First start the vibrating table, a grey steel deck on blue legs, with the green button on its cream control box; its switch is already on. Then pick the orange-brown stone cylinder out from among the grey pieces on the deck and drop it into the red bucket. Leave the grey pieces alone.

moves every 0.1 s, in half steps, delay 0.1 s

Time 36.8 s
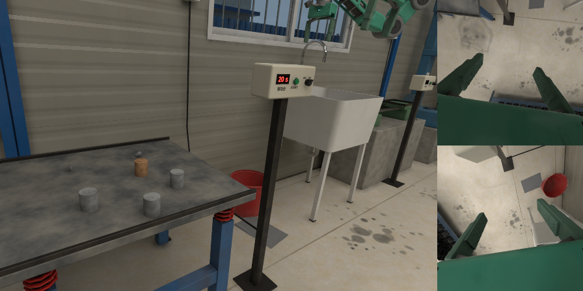C520 R608486581494599488440507580104e695463606 L626481494488599504587509548104e722449506

hold
R500502500 L500502500
R500506500e500506500 L500506500e500506500
R500514500e500514500 L500514500e500514500
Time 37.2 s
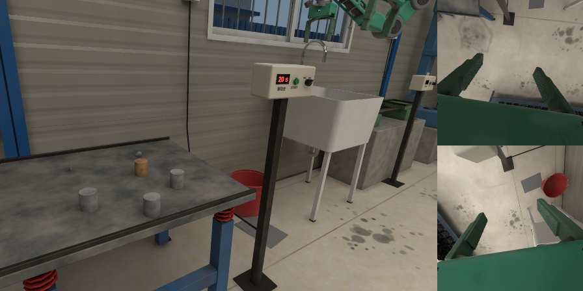C520 R608486581494599488440507580104e695464606 L626481494488599504587509548104e722449506

R500522500e500522500 L500522500e500522500
R500528500e500528500 L500528500e500528500
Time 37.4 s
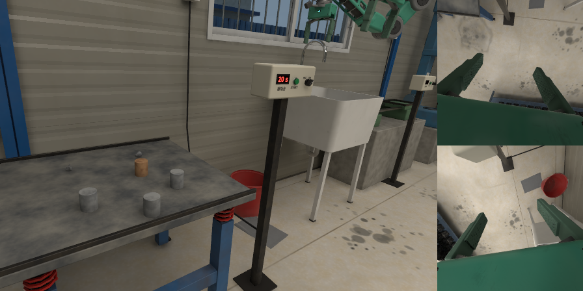C520 R608488581494599488440507580104e695466606 L626483494488599504587509548104e722451506

R500534500e500534500 L500534500e500534500
R500540500e500540500 L500540500e500540500
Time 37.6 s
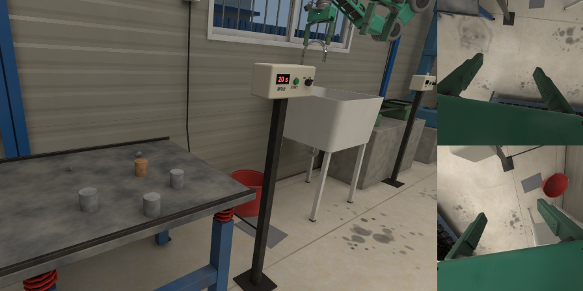C520 R608491581494599488440507580104e695469606 L626486494488599504587509548104e722455506

R500546500e500546500 L500546500e500544500
R500552500e500550500 L500552500e500550500
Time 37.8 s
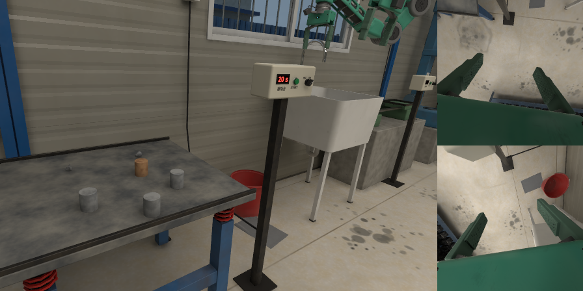C520 R608496581494599488440507580104e695474606 L626491494488599504587509548104e722459506

R500556500e503552501 L500556500e502552499
R500552500e500552500 L500552500e500552500
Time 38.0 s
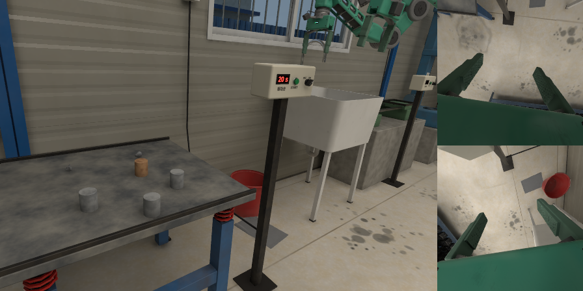C520 R608501581494599488440507580104e695479607 L626496494488599504587509548104e722465506

R500548500e500550500 L500548500e500548500
R500548500e500548500 L500548500e500548500
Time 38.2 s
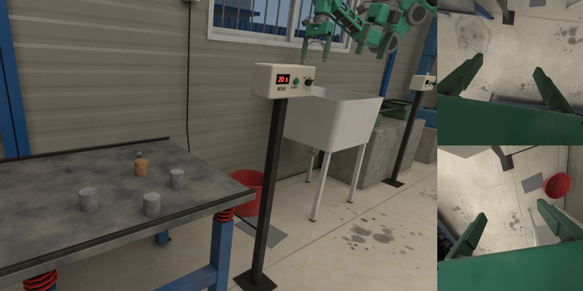C520 R608506581494599488440507580104e695484607 L626501494488599504587509548104e722470506

R500548500e500546500 L500548500e500548500
R500546500e500546500 L500546500e500548500
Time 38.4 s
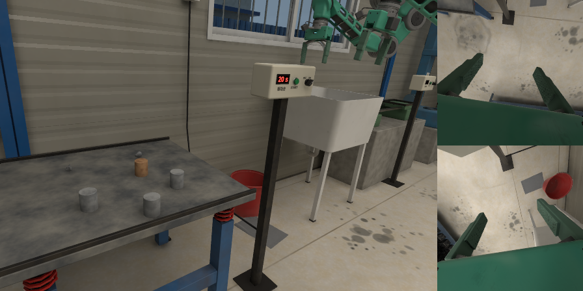C520 R608511581494599488440507580104e695489607 L626506494488599504587509548104e723474506

R500546500e500546500 L500544500e500546500
R500548500e500548500 L500548500e500546500
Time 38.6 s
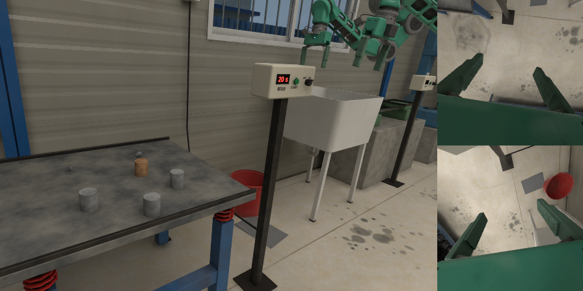C520 R608515581494599488440507580104e695491607 L626510494488599504587509548104e722477506

R500548500e500548500 L500550500e500546500
R500544500e500546500 L500546500e500546500
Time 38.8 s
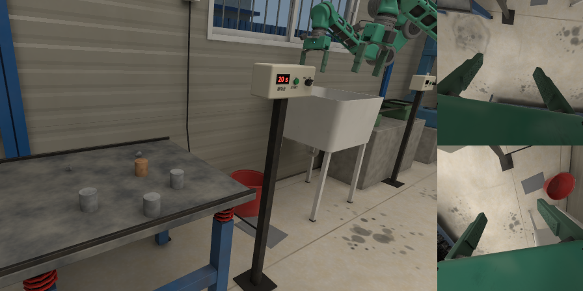C520 R608521581494599488440507580104e695499607 L626516494488599504587509548104e723484506

R500546500e500546500 L500546500e500546500
R500546500e500546500 L500544500e500546500
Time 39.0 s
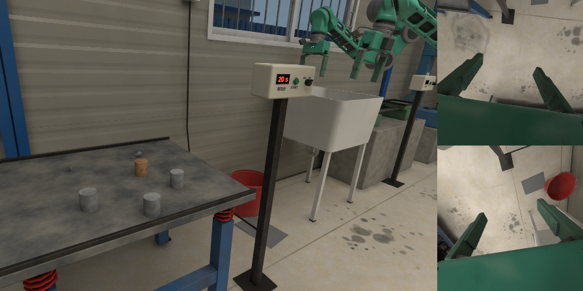C520 R608525581494599488440507580104e695503607 L626520494488599504587509548104e723489506

R500544500e500544500 L500544500e500544500
R500542500e500542500 L500542500e500544500
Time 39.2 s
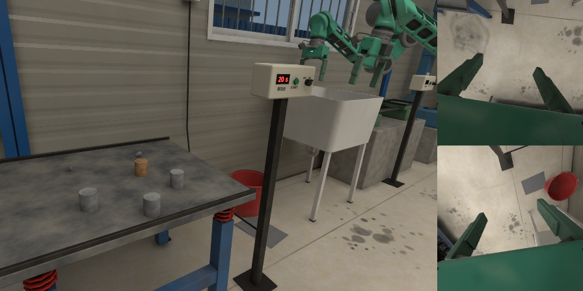C520 R608530581494599488440507580104e695508607 L626525494488599504587509548104e723493506

R500542500e500542500 L500542500e500542500
R500542500e500542500 L500542500e500542500
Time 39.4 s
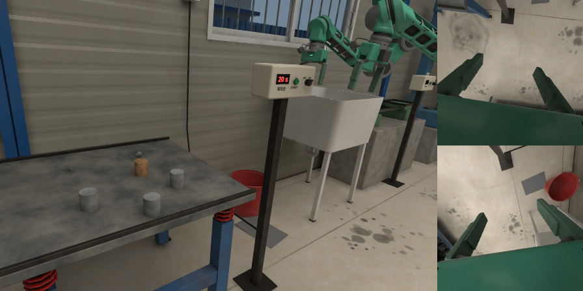C520 R608534581494599488440507580104e695512607 L626529494488599504587509548104e723497506

R500542500e500542500 L500542500e500542500
R500542500e500542500 L500542500e500542500
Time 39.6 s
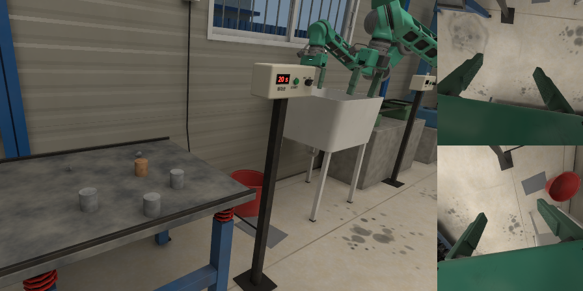C520 R608539581494599488440507580104e695516607 L626534494488599504587509548104e722502506

R500542500e500542500 L500542500e500542500
R500542500e500542500 L500542500e500542500
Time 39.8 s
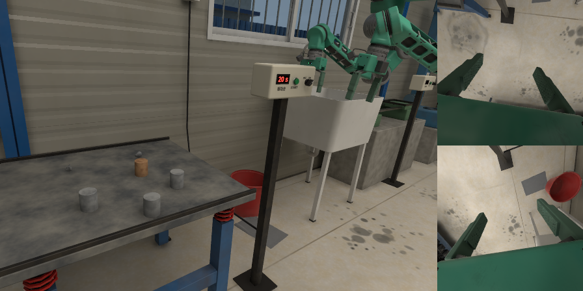C520 R608543581494599488440507580104e695521607 L626538494488599504587509548104e723506506

R500540500e500542500 L500540500e500542500
R500544500e500544500 L500544500e500544500
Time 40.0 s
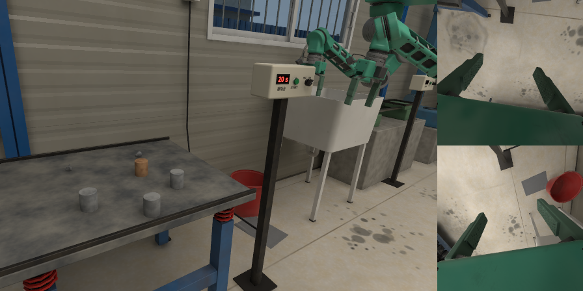C520 R608547581494599488440507580104e695525607 L626542494488599504587509548104e722510506

R500544500e500544500 L500544500e500544500
R500542500e500542500 L500542500e500542500
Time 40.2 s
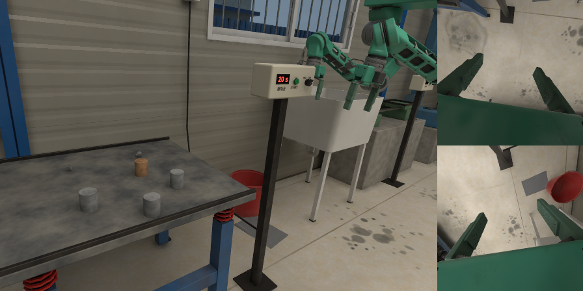C520 R608552581494599488440507580104e695529607 L626547494488599504587509548104e723515506

R500542500e500542500 L500542500e500542500
R500540500e500542500 L500540500e500542500
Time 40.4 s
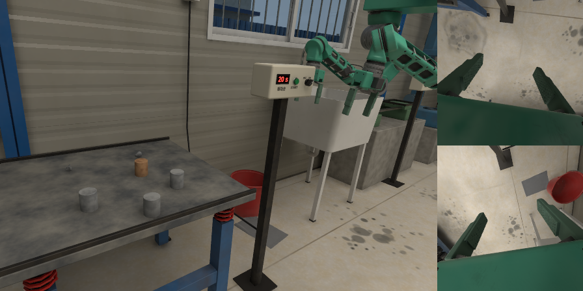C520 R608556581494599488440507580104e695534607 L626551494488599504587509548104e722519506

R500542500e500542500 L500542500e500542500
R500542500e500542500 L500542500e500542500
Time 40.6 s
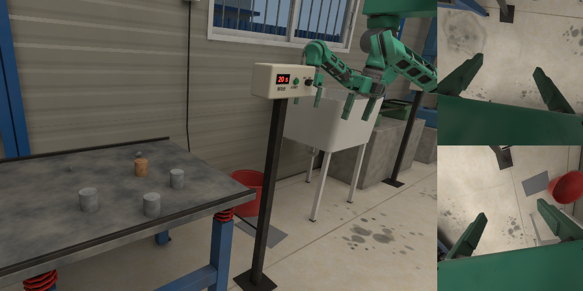C520 R608560581494599488440507580104e695538606 L626555494488599504587509548104e722523506

R500544500e500542500 L500544500e500542500
R500542500e500542500 L500542500e500542500
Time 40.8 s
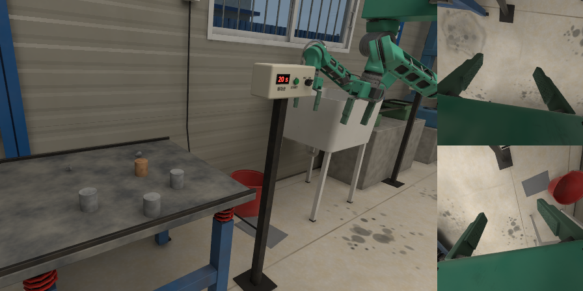C520 R608564581494599488440507580104e695542607 L626559494488599504587509548104e723527506

R500540500e500542500 L500540500e500542500
R500540500e500542500 L500540500e500542500
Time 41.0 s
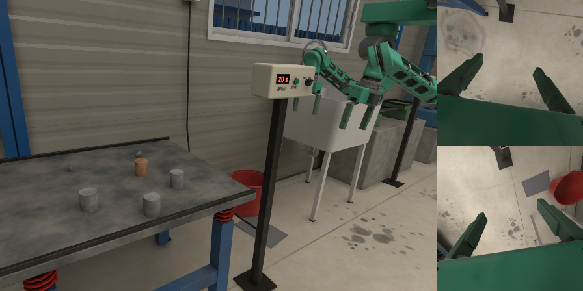C520 R608569581494599488440507580104e695546607 L626564494488599504587509548104e722531506

R500542500e500542500 L500544500e500542500
R500542500e500542500 L500542500e500542500
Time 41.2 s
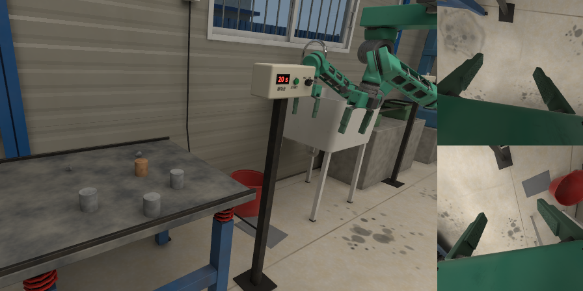C520 R608573581494599488440507580104e695551607 L626568494488599504587509548104e722536506

R500540500e500540500 L500540500e500540500
R500540500e500540500 L500538500e500540500
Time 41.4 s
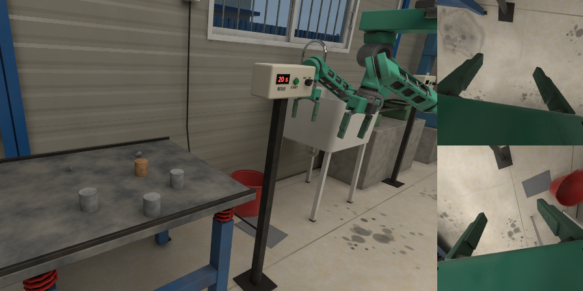C520 R608577581494599488440507580104e695555607 L626572494488599504587509548104e722540506

R500536500e500536500 L500536500e500538500
R500530500e500532500 L500530500e497534499
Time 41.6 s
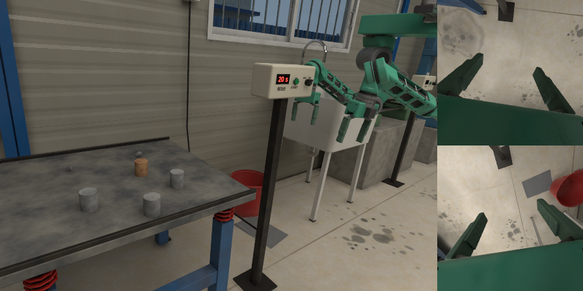C520 R608581581494599488440507580104e695558607 L626576494488599504587509548104e722544506

R500522500e497528499 L500522500e497528499
R500516500e497520499 L500514500e497518499
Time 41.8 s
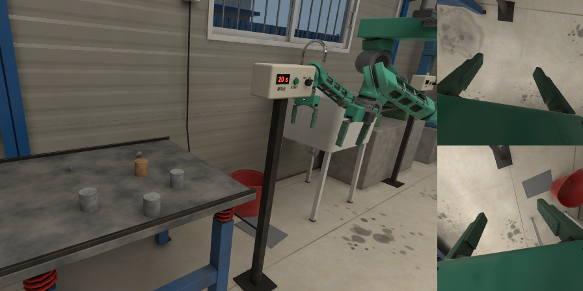C520 R608584581494599488440507580104e695561606 L626579494488599504587509548104e722547506

Re500508500 L500508500
Re500502500 Le500502500
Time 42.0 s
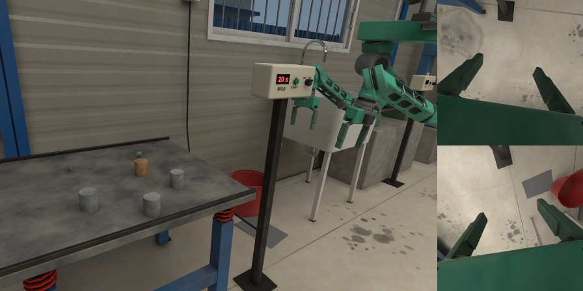C520 R608585581494599488440507580104e695562606 L626580494488599504587509548104e722548506

hold
hold
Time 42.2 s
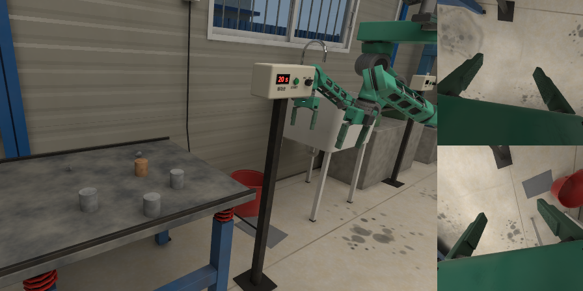C520 R608585581494599488440507580104e695562606 L626580494488599504587509548104e722548506

hold
B502501498
B510504490
